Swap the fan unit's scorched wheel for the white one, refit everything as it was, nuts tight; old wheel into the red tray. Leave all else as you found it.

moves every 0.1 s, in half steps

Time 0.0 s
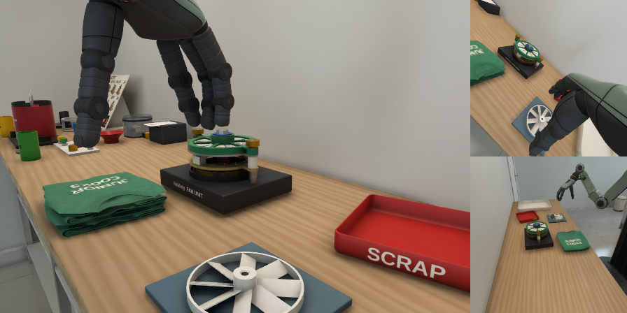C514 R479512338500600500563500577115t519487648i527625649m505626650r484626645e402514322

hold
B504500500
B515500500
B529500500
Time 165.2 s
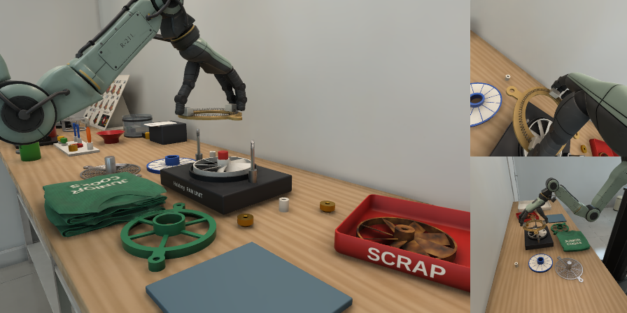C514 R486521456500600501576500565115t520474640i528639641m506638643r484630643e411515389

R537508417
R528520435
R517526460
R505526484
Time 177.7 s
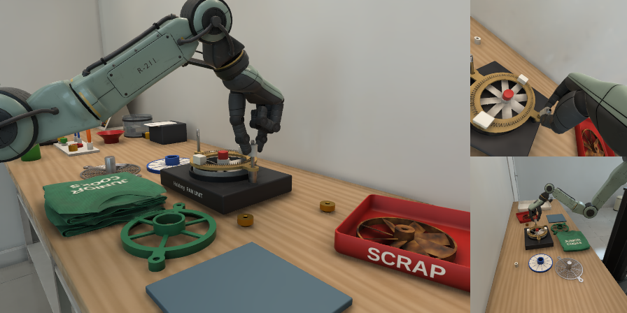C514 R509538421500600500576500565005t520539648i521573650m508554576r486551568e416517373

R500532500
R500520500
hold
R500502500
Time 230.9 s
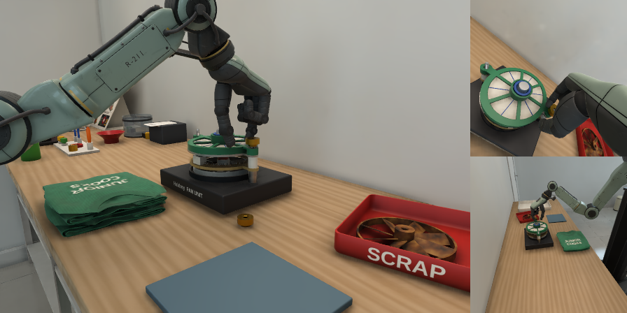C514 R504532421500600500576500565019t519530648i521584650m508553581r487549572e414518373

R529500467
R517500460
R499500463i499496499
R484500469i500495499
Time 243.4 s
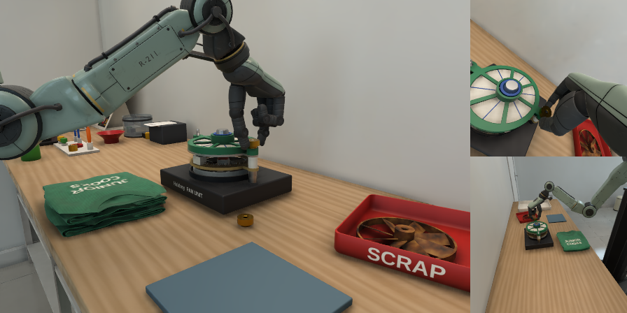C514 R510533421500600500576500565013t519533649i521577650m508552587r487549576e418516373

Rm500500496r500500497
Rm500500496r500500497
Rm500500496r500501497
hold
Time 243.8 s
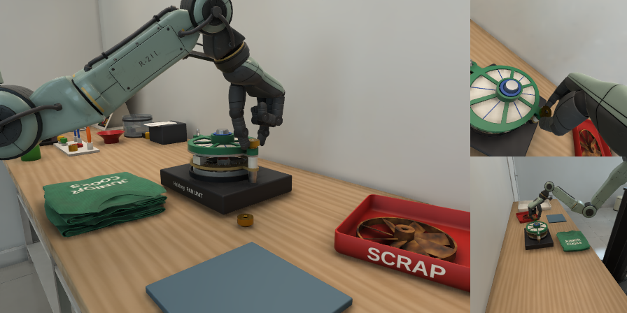C514 R510533421500600500576500565013t519533649i521577650m508552582r487549573e418516373

Rm500500496r500501497
hold
Rm500500497r500501497
Rm500501498
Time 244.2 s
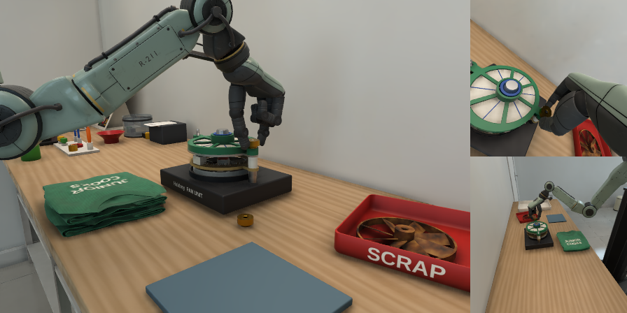C514 R510533421500600500576500565013t519533649i521577650m508552578r487550569e418516373

hold
Rm500502498r500501499
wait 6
R499498502
hold
hold
Rt501508498i501493498m500500501r500500501
Rt500499500i500501500m500500502r500499502
Rt500495500i501505500m500500503r500499503
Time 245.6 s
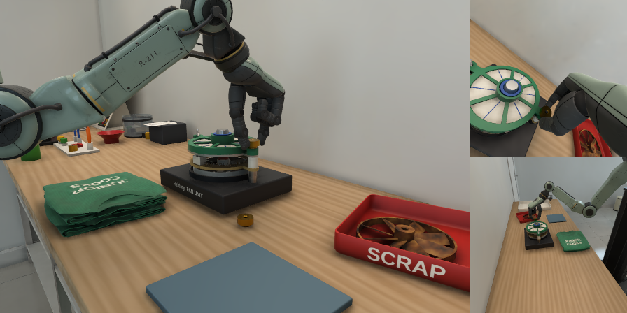C514 R510533421500600500576500565015t519533649i520578650m508554576r487551569e418516373

Rt495496500i505504500m500500503r500499503
Rt488500500i511500500m500500503
Rt483506500i516494500r500500502
Rt484510500i514491500m500500502r500500502
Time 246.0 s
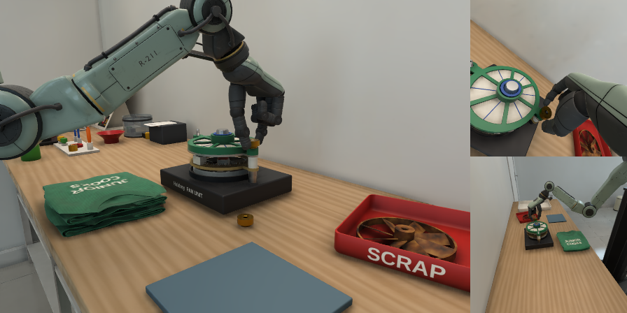C514 R510533421500600500576500565017t508531649i532579650m508554580r487550572e418516373

Rt493510500i507491500
Rt502510500i499491499m500500502
Rt508510500i495490498r500500501
Rt509506500i495493498
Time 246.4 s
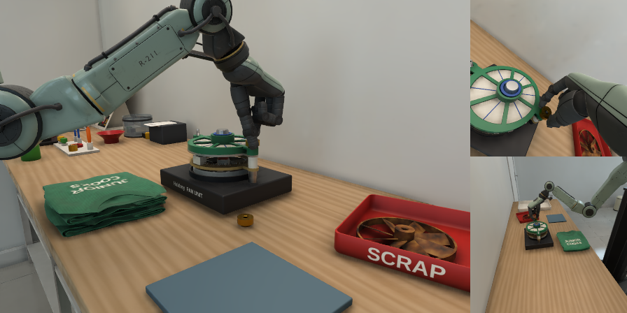C514 R510533421500600500576500565001t502542649i538569650m508554582r487550573e418516373

Ri495494498r500500501
Rt508503499i495495498
Rt509503499i494496498m500500501
Rt510503499i493496498
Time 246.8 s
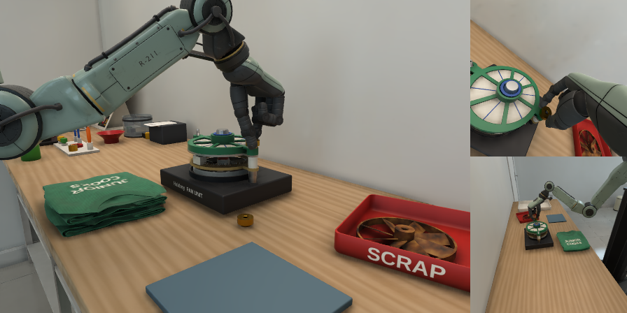C514 R510533421500600500576500565004t505539649i534571650m508554582r487550574e418516373

R498500499t511504499i492496498r500500501
Rt512505498i492495497
Rt512506498i493494497
Rt511507498i495492497
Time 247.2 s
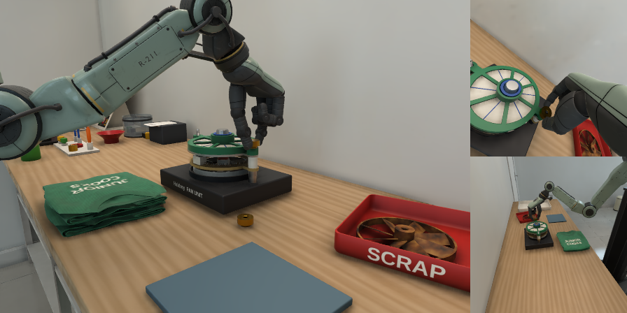C514 R510533421500600500576500565012t514534649i524576650m508554583r487550575e418516373

Rt506499500i496500500
Rt503497500i498503500
Rt502495500i500505500
Rt498496500i502503500
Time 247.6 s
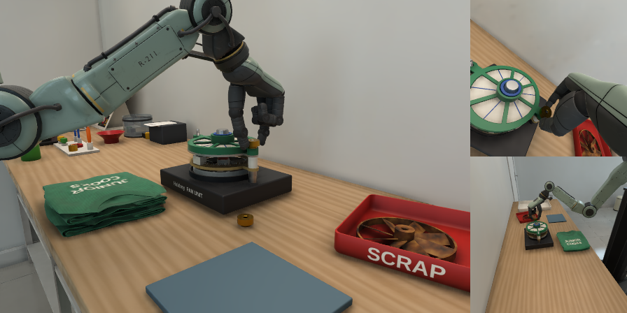C514 R509533421500600500576500565017t519531649i521580650m508554583r487550575e418516373

Rt491499500i508500500
Rt485505500i515495500
Rt483509500i516491500
Rt489510500i510491500
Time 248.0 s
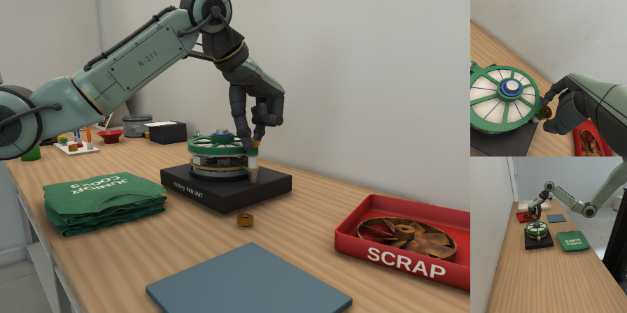C514 R509533421500600500576500565014t504533649i536577651m508554583r487550575e418516373

Rt498510500i502491499
Rt506510499i496491498
Rt508510499i494491497
Rt508504500i495494498
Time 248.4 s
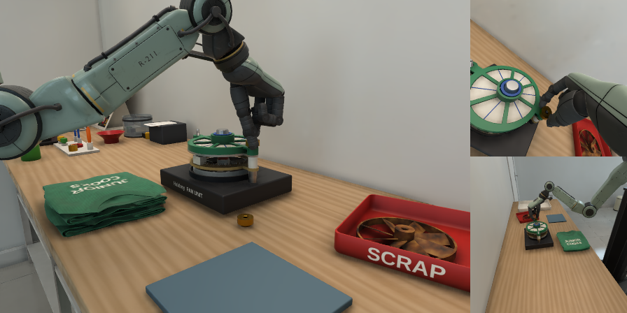C514 R509533421500600500576500565000t502542649i537569650m508554583r487550575e418516373

Rt508503500i495495498
Rt509502500i495496498
Rt510503499i494496498
Rt511503499i493496498
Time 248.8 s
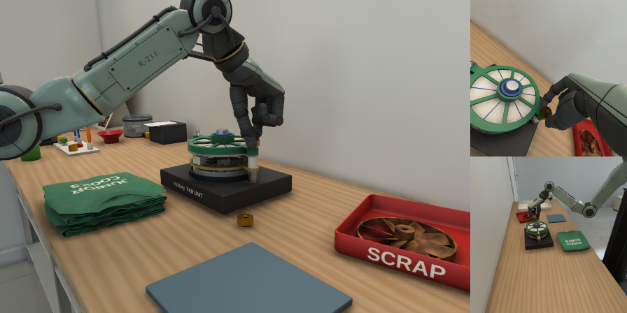C514 R510533421500600500576500565006t506539649i534572650m508554583r487550575e418516373

Rt512504499i492495498
Rt512505498i492494497
Rt511507498i493493497
Rt510508498
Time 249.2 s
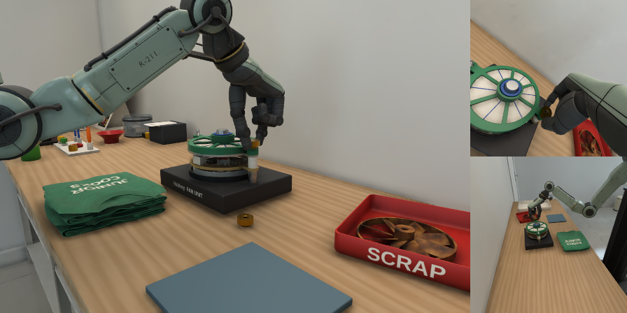C514 R510533421500600500576500565013t515534649i523577650m508554583r487550575e418516373

Rt504498500i497501500
Rt502495500i499504500
Ri501505500
Rt495498500i506502500
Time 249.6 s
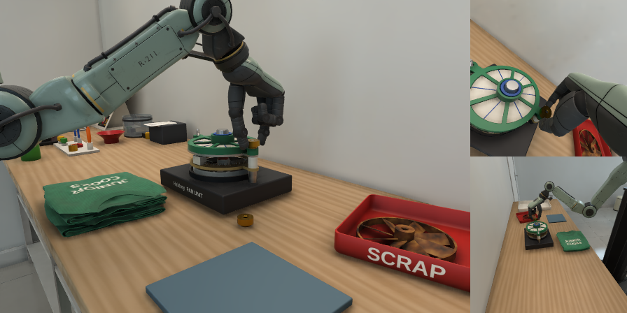C514 R509533421500600500576500565019t519530649i521580650m508554583r487550575e418516373

Rt487503500i512498500
Rt483507500i516493500
Rt485509500i513491500
Rt494509499i505491499
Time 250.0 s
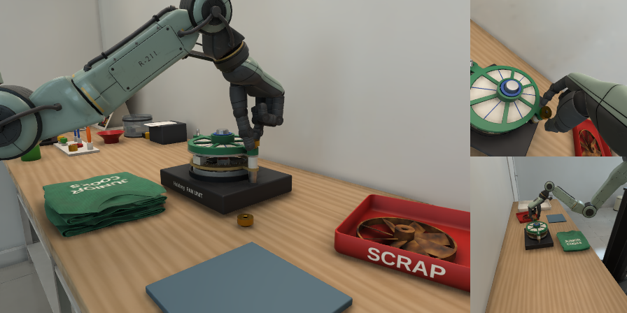C514 R509533421500600500576500565012t501534650i538575650m508554583r487550575e418516373

Rt503510499i498491498
Rt508510499i494490498
Rt508505501i495493499
Rt508503501i496494499
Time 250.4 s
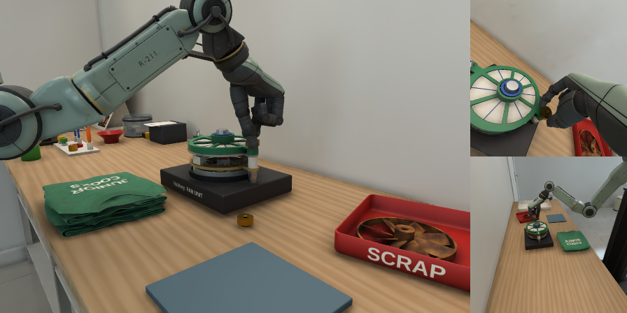C514 R509533421500600500576500565001t503542649i537569650m508554583r487550575e418516373

Rt508503500i495495498
Rt510503499i494496497
Rt511502499i493496497
Rt512503499i492496498
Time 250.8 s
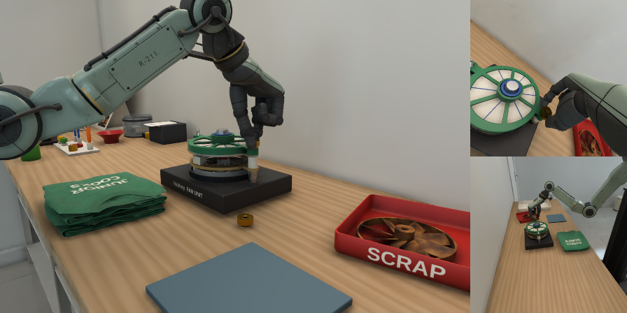C514 R509533421500600500576500565006t506538649i532573650m508554583r487550575e418516373

Rt513504499i492495498
Rt513506498i493494498
Rt512507498i495493498
Rt507507498
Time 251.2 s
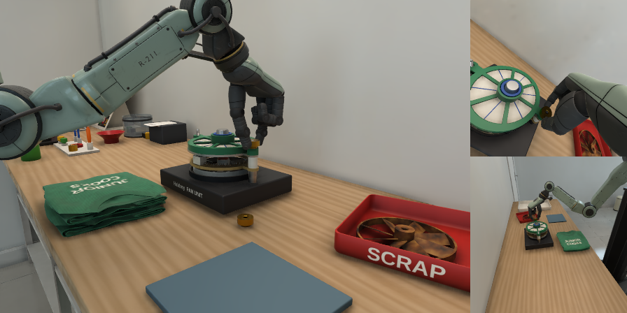C514 R509533421500600500576500565012t515534649i523576650m508554583r487550575e418516373

Rt504503499i498497499
Rt503497500i499503500
Rt503495500i499505499
hold
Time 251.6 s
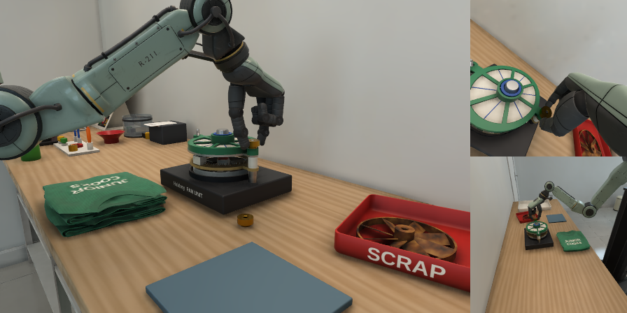C514 R510533421500600500576500565017t519531649i521580650m508554583r487550575e418516373

Ri500502500
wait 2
Rm500500501
Ri499501500m500498505r500499503
Rm500499504r500498505
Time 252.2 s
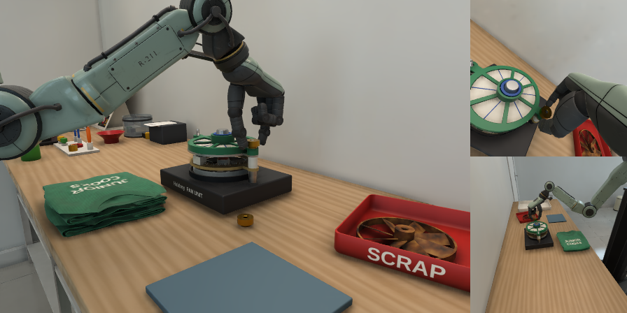C514 R509533421500600500576500565020t519529649i521582650m508554585r487550576e418516373

Rt500502500i499498500m500499505
Rt500505500i500494500
Rt501506500
Rt500505500i501493500
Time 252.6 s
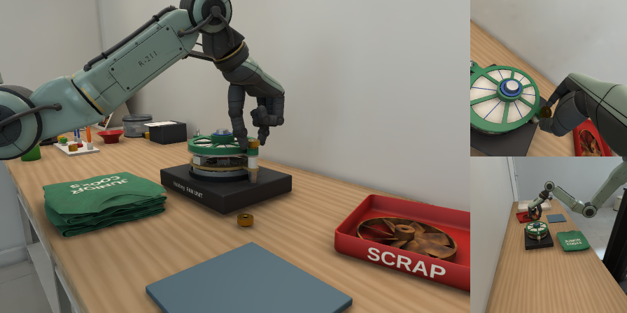C514 R509533421500600500576500565015t519532649i520579651m508553589r487548580e418516373

Rt500501499i500497499
Rt500505499i501493498m500500498r500500498
Rt501508498i502491497m500499496r500500496
Ri501492498
Ri501492498m500500496r500500496
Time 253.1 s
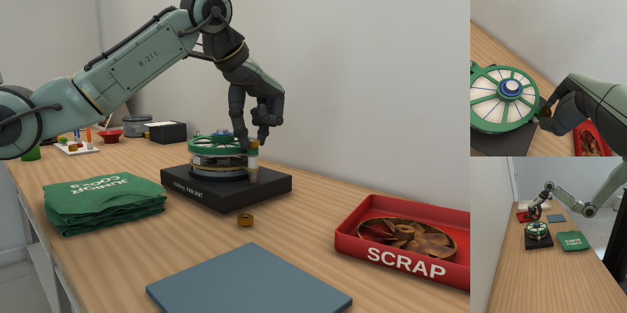C514 R510533421500600500576500565013t519533649i521577650m508552586r487548576e418516373

Rm500500496r500500497
Rm500500496r500500497
Rm500500496r500501497
hold
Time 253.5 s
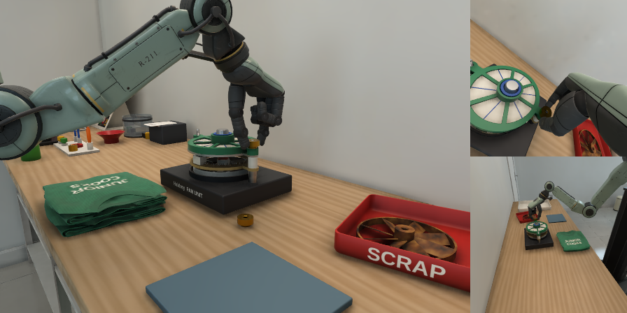C514 R510533421500600500576500565013t519533649i521577650m508552581r487549572e418516373

Rm500500496r500501497
hold
Rm500501497r500501497
hold
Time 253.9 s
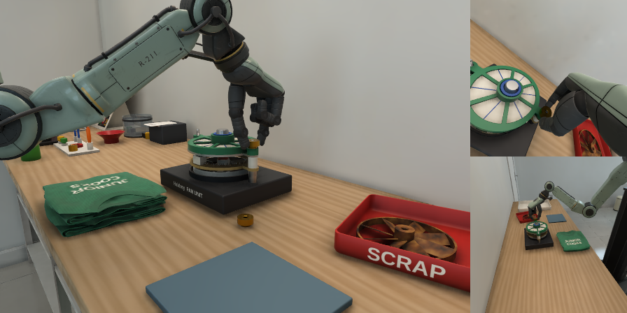C514 R510533421500600500576500565013t519533649i521577650m508553577r487550569e418516373

hold
Rm500501499r500502499
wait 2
Rt501505499i501495499m500500501r500499501
Rt500497500i500503500m500499503r500498503
Rt498495500i501505500m500499504
Rt493497500i507503500m500500504r500499503
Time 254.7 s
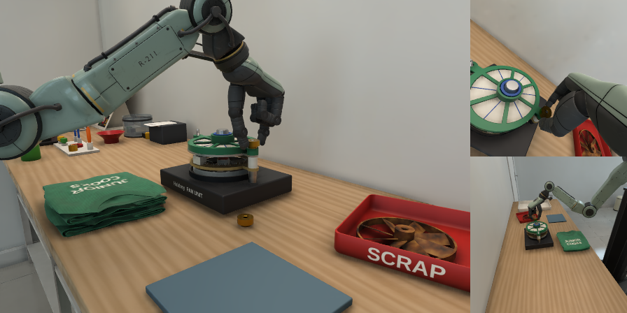C514 R509533421500600500576500565017t519531649i521580650m508553579r487550570e418516373

Rt486502500i513498500r500500502
Rt483508500i516492500m500500502r500500502
Rt487510500i512491500m500500502r500500502
Rt496509500i505491499
